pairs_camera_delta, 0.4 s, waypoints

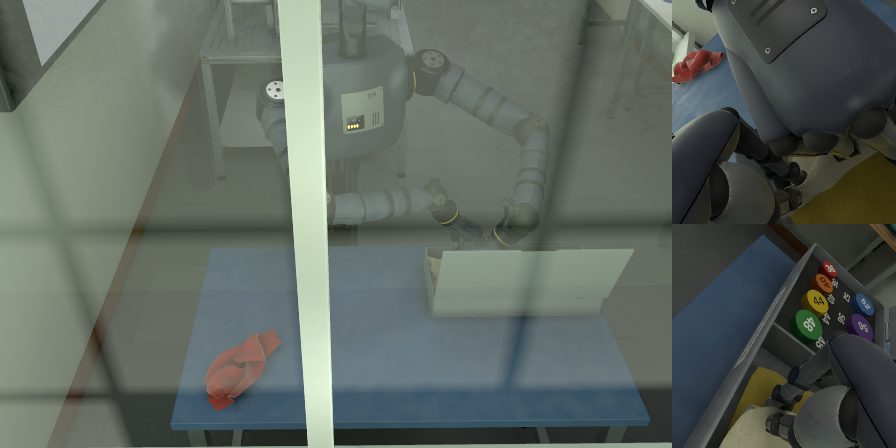R 350 76 1854, -1 79 61, 100 1 1, 0, tips 14 36 125, 22 50 126, 9 51 125, -10 43 56, -22 42 51. L 353 132 1779, -1 80 61, 100 0 2, 0, tips 14 -38 125, 26 -48 125, 8 -50 125, -10 -43 56, -22 -42 51. Base. Camera 1272, -2 -80 -60

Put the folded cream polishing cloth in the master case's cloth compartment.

R: position x=+31 y=+20 z=+17 rotation rx=-0.2 ry=-1.0 rz=+1.3 thumb thumb_x=+5 thumb_y=+34 thumb_z=-15 index index_x=-3 index_y=-15 index_z=-7 middle middle_x=-3 middle_y=-14 middle_z=-8 ring ring_x=+0 ring_y=+0 ring_z=+0 little little_x=+1 little_y=-1 little_z=+1 | L: position x=+30 y=+20 z=+15 rotation rx=+0.1 ry=-2.2 rz=+3.2 thumb thumb_x=+4 thumb_y=-31 thumb_z=-14 index index_x=-7 index_y=+13 index_z=-6 middle middle_x=-4 middle_y=+14 middle_z=-8 ring ring_x=+0 ring_y=+0 ring_z=+0 little little_x=+1 little_y=+1 little_z=+1 | base forward=+0 left=+0 turn_left=+0.0
